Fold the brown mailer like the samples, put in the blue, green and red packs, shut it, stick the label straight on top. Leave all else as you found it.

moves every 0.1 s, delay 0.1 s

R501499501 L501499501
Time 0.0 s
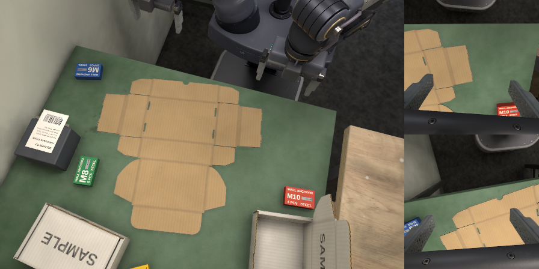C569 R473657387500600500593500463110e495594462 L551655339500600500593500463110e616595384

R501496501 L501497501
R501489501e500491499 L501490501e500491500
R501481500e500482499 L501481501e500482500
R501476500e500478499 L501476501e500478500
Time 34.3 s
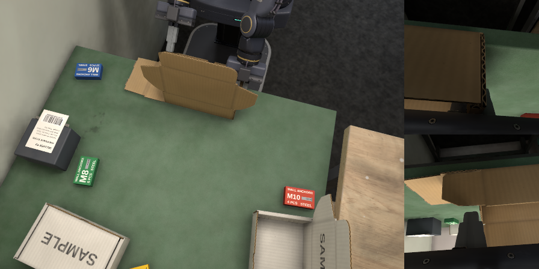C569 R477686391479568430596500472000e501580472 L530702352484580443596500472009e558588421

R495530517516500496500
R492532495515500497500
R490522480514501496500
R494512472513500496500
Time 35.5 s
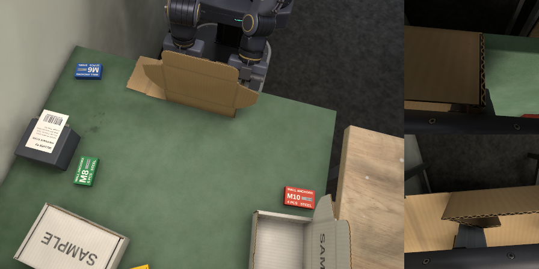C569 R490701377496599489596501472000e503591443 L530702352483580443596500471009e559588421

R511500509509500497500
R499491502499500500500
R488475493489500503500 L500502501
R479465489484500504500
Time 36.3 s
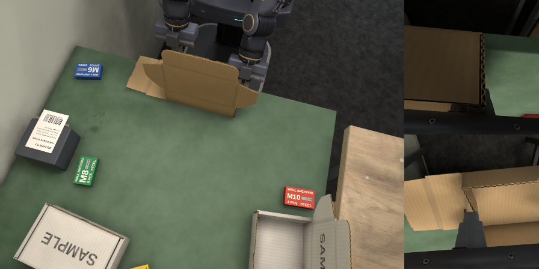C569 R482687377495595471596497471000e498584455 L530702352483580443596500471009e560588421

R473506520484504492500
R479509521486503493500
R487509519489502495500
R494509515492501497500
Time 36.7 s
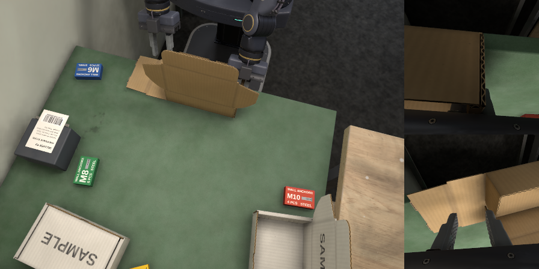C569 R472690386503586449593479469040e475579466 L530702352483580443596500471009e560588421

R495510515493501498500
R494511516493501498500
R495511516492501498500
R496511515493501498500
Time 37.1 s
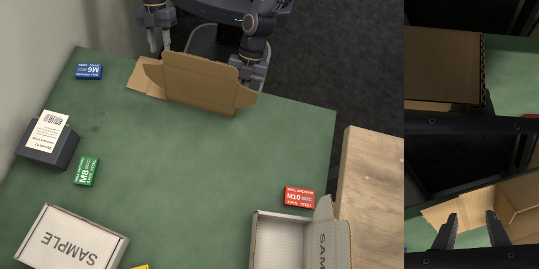C569 R470694392504581441592473470040e463581469 L530702352483580443596500471009e560588421

R497511515493500498500
R497510515493500498500e477510498
R498510515493500497500e483509495
R501506509496500498500e491505495
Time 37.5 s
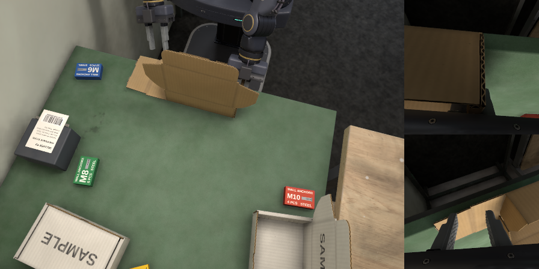C569 R468699398506574433591468473040e450585469 L530702352483580443596500471009e560588421

hold
hold
hold
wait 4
R501520497499500499500
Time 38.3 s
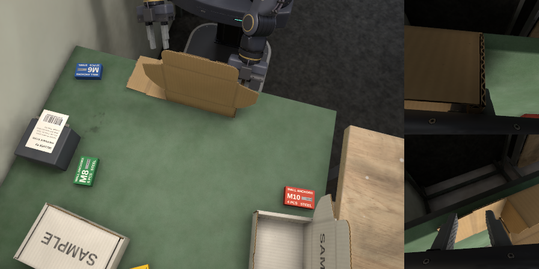C569 R468700399507572431590466473040e448586468 L530702352483580443596500471009e560588421

R500539492499500498500
R497542480500500498500
R495529473499500497500
R499501480498500495500
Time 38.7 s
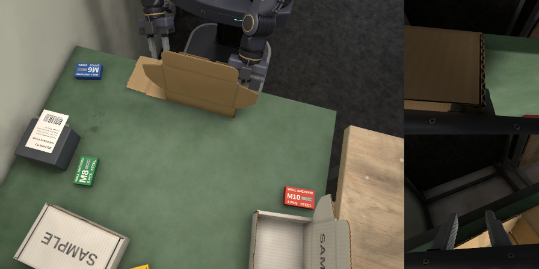C569 R467714393509572431589464474040e440600448 L530702352483581443596500472009e559588421

R503473492498500493500
R508459497497500492500
R512460497497500491500
R515462494497500491500
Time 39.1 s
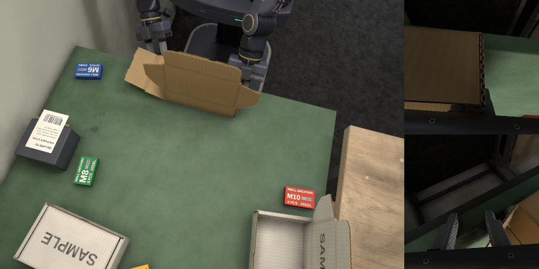C569 R469704389516568428585453475040e439593462 L530702352482580443596502472009e561588420

R516466492497500491500
R513469489497500492500
R510470486497500492500
R512480480498500493500
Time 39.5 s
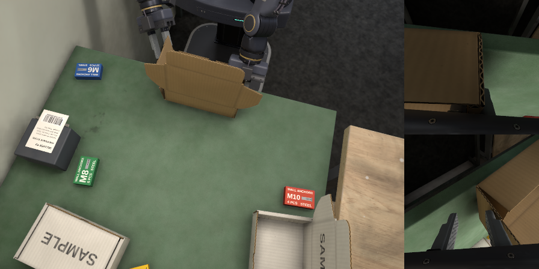C569 R474691386523563426579444476040e440591470 L530702352482580443596502472009e561588420

R517490473
R517500468501499502500
R514507466504498509500
R509513468507498514500
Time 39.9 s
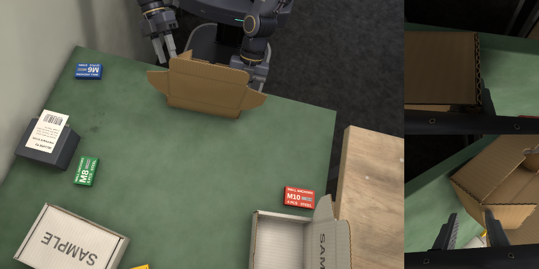C569 R479686374525563426578441477040e445590461 L532702351486581443597500475010e557588422

R504516474509498517500
R499517482508499518500
R498517490506500519500
R499516496505500520500
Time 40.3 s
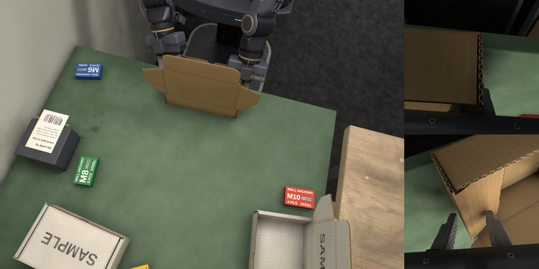C569 R481693364511575435589464474041e469587449 L531702352484581443596500473009e558588422

R500517499506500520460
R500516500506501520500
R499512501505501519500
R496506502503500512500
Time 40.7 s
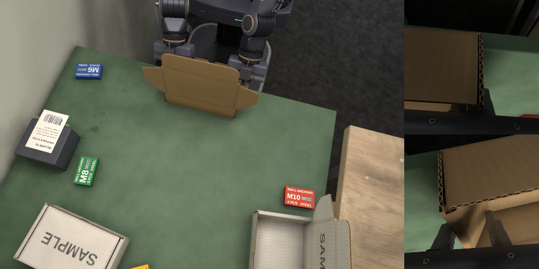C569 R481699363492580440595489472040e492589444 L531702352484581443596500472009e558588421

R495501503501500504500
R493501504
R493501503
R495502502
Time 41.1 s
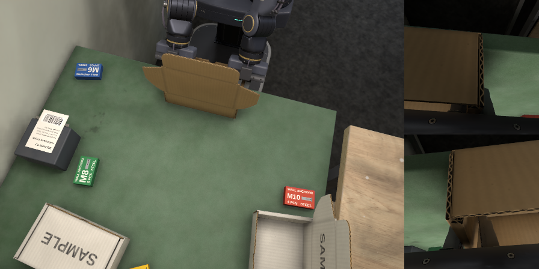C569 R479699363484580442596499472015e501591444 L531702352484581443596500472009e558588421

hold
hold
R498506501501501500497
R498510501
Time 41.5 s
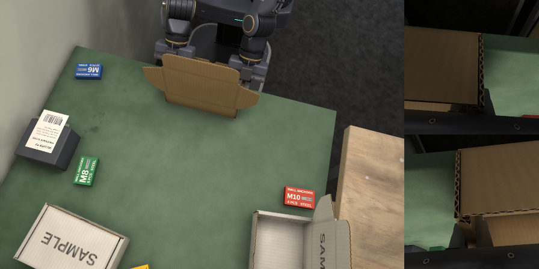C569 R478699364484580442596500472009e501590444 L531702352484581444596500472009e558588421

R498515501
R498519502500501501508
R498518502500501500508
hold
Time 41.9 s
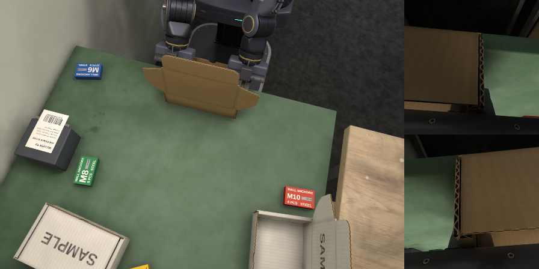C569 R479702364484581443596500472010e500592441 L531702352484581444596500472009e558588422

hold
hold
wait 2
R494499493498501501490 L495496495
R490492484 L491491486
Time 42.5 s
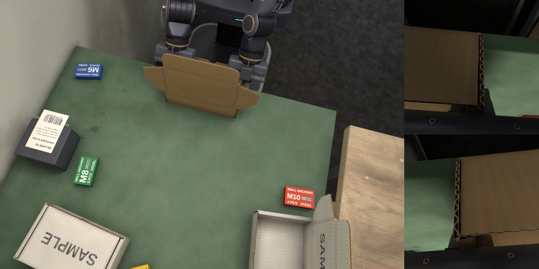C569 R478702364484581444596500472010e500592441 L531702352484581444596500472009e558588422

R485491471 L486491473
R482494463 L482495465
R480499459 L480499460
R479500457 L480499458e457529492
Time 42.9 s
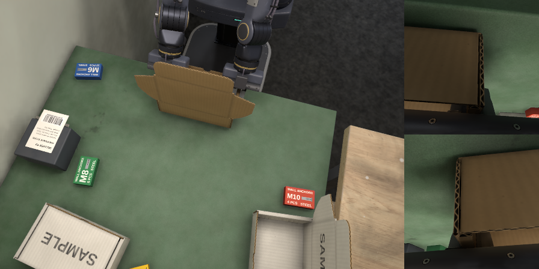C569 R472700350484580443596500473009e493596434 L524700338483580442596500473009e542595422

R480500458 L481499460
R479499459 L480499460
R479499458 L480500459
R481500459 L482501460
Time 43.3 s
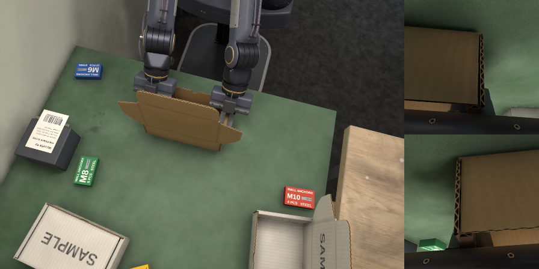C569 R464700334484580442596500473009e486602427 L517700322484580442596500473009e530605419

R486504468 L487505469
R491507480499501501513 L491508481500501500513
R495505491 L496505492
R499501497
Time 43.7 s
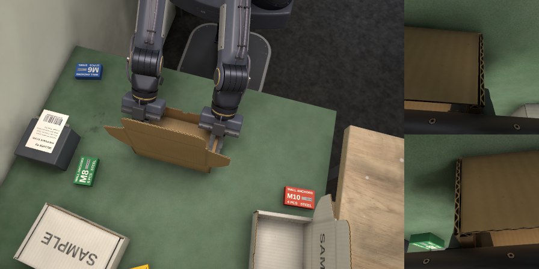C569 R457702320483580443596500473010e481612419 L510702308484580442596499473009e524618412

R500502500500501500500
R501499501 L502499500500501501500
R501484502 L502484499500500501500
R502467503 L502467498500499500500e498494508
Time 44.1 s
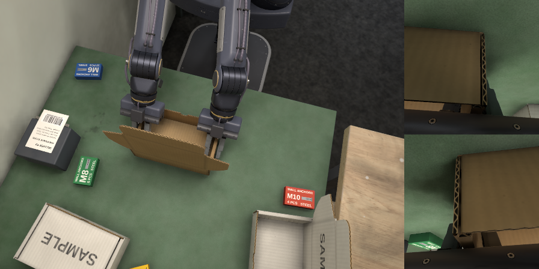C569 R457701320483580443596500472022e481611419 L510701308483580443596500471022e525616412

R503457505499499500500 L501458498500499500500e497493510
R501459505500498500540 L503459499500498500540
R492467506503497500540 L514466500501498500540
R480475508507496499540 L527474502502499500540
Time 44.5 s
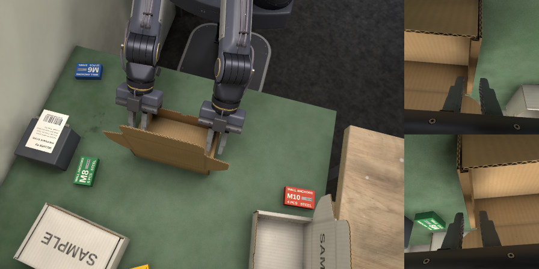C569 R458686321484580442596500473022e480604424 L510686307484580442596500473022e525613415

R466488512511495498540 L543486504503498499540
R457499516514494497540 L553497506504497499540
R452504518516493496540 L557502507504498499540e524487492
R456504516514494497527 L556502507505498499540
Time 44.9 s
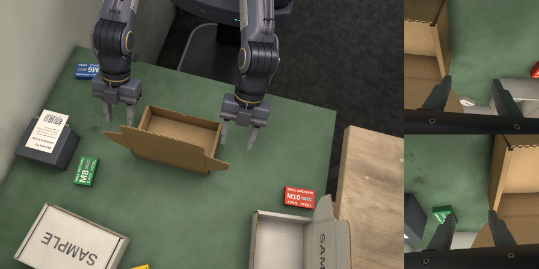C569 R442681326491590457598501482062e464607425 L530680309487583446597500477062e536604414

R473502511509496498500 L557501507505497499540
R492500505 L558501507504497499540
L557502507504498499530e524494489
L558502507505498499500
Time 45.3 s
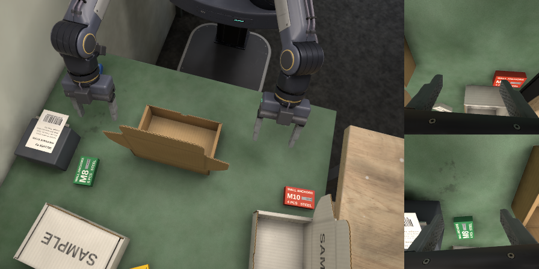C569 R432682330496594467599500487082e459611423 L554680311490587451598500480097e547599411

L558502507505497499500
L555501507504497499500
L534500505503498499500
R500499501 L512499502
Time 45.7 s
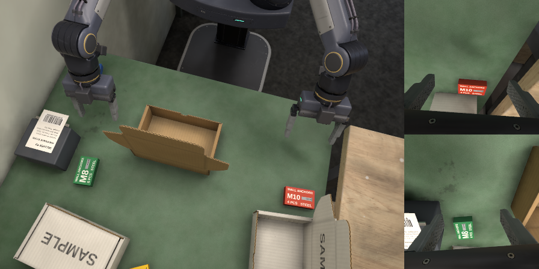C569 R432682330496594467599500487082e459611423 L578681314492590457599501484106e557598407

hold
hold
hold
hold
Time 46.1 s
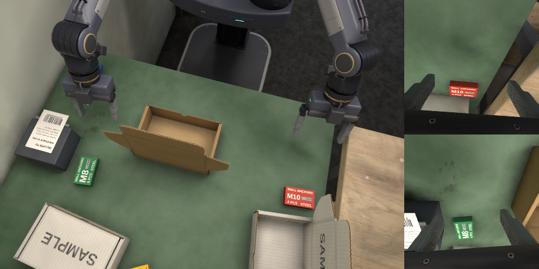C569 R432682330496594467599500487082e459611423 L579681314493590457599500484106e557598407

B504500500
B515500500
B531500500
B544500500
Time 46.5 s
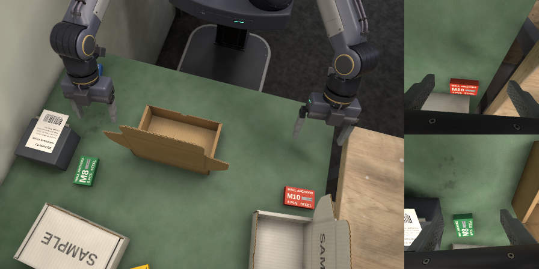C569 R431681327495594466599500487082e458612421 L578681310493590457599500484106e556598404

B550500500
B549500500
L501498503 B542500500
B528500500
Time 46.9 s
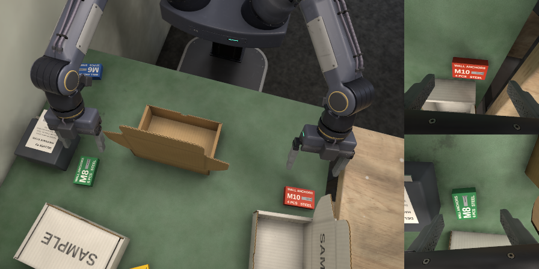C569 R425682306496594467599500487082e453612401 L571682289493590457599500484106e550598385

hold
hold
hold
hold
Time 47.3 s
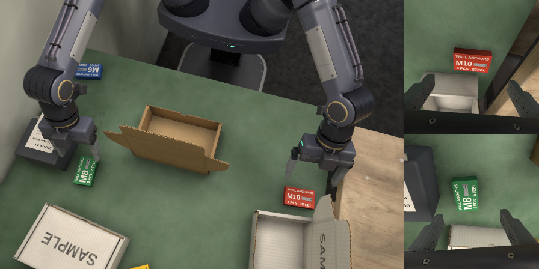C569 R424681302496594466599500487082e451611395 L570681286493590457599500484106e548598379

hold
hold
hold
hold
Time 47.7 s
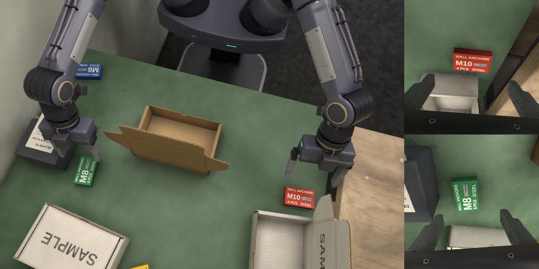C569 R424682302496594467599500487082e451612395 L570681285493590457599500484106e548598378

hold
R499517495 L499516491
R498534489 L497533482
R498542487500501500500 L497541479500501500500
R498536490 L497535484
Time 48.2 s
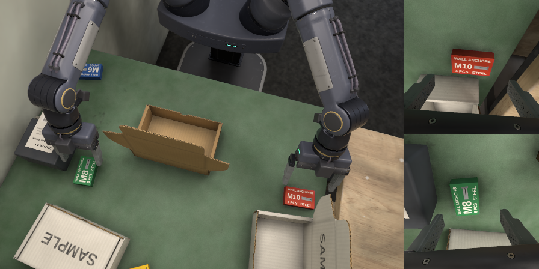C569 R423691298496594467599500486082e450619390 L569691280493590458599500484106e549605370

R500530496 L499529492
R500522499 L500523498e498514489
R500512501 L500513501
hold
